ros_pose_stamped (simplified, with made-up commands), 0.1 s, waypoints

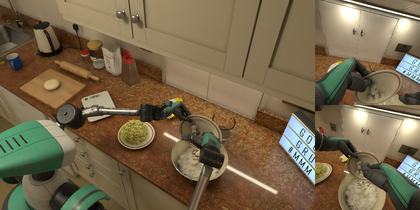R 507 -405 233, 8 44 -90, 99 5 11, 14, tips 51 83 84, 22 113 121, 4 111 125, -13 114 119, -34 117 92. L 618 -303 241, 29 -69 -66, -94 -32 -7, 0, tips 15 -39 124, 21 -52 126, 5 -52 125, -13 -49 121, -29 -48 109. Camera -68 -662 1082, 56 44 -70, 58 -81 -4
right_pose: {position: {x: 0.5070, y: -0.4046, z: 0.2331}, orientation: {x: -0.663, y: -0.713, z: -0.193, w: 0.123}}
right_gripper: {position: 0.0144}
right_thumb: {thumb_x: 0.0510, thumb_y: 0.0826, thumb_z: 0.0839}
right_index: {index_x: 0.0215, index_y: 0.1130, index_z: 0.1212}
right_middle: {middle_x: 0.0038, middle_y: 0.1110, middle_z: 0.1248}
right_ring: {ring_x: -0.0129, ring_y: 0.1137, ring_z: 0.1191}
right_little: {little_x: -0.0343, little_y: 0.1175, little_z: 0.0920}
left_pose: {position: {x: 0.6180, y: -0.3034, z: 0.2410}, orientation: {x: 0.733, y: -0.541, z: 0.353, w: 0.213}}
left_gripper: {position: 0.0000}
left_thumb: {thumb_x: 0.0151, thumb_y: -0.0387, thumb_z: 0.1238}
left_index: {index_x: 0.0209, index_y: -0.0518, index_z: 0.1257}
left_middle: {middle_x: 0.0045, middle_y: -0.0517, middle_z: 0.1252}
left_ring: {ring_x: -0.0126, ring_y: -0.0493, ring_z: 0.1212}
left_little: {little_x: -0.0287, little_y: -0.0482, little_z: 0.1090}

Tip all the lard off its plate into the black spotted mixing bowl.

right_pose: {position: {x: 0.5245, y: -0.3682, z: 0.2349}, orientation: {x: -0.662, y: -0.713, z: -0.192, w: 0.126}}
right_gripper: {position: 0.0140}
right_thumb: {thumb_x: 0.0509, thumb_y: 0.0827, thumb_z: 0.0838}
right_index: {index_x: 0.0215, index_y: 0.1132, index_z: 0.1214}
right_middle: {middle_x: 0.0038, middle_y: 0.1108, middle_z: 0.1250}
right_ring: {ring_x: -0.0128, ring_y: 0.1130, ring_z: 0.1191}
right_little: {little_x: -0.0344, little_y: 0.1176, little_z: 0.0919}
left_pose: {position: {x: 0.6181, y: -0.3031, z: 0.2421}, orientation: {x: 0.733, y: -0.540, z: 0.354, w: 0.216}}
left_gripper: {position: 0.0007}
left_thumb: {thumb_x: 0.0192, thumb_y: -0.0777, thumb_z: 0.1007}
left_index: {index_x: 0.0189, index_y: -0.0297, index_z: 0.1147}
left_middle: {middle_x: 0.0047, middle_y: -0.0427, middle_z: 0.1200}
left_ring: {ring_x: -0.0116, ring_y: -0.0468, ring_z: 0.1208}
left_little: {little_x: -0.0277, little_y: -0.0472, little_z: 0.1090}
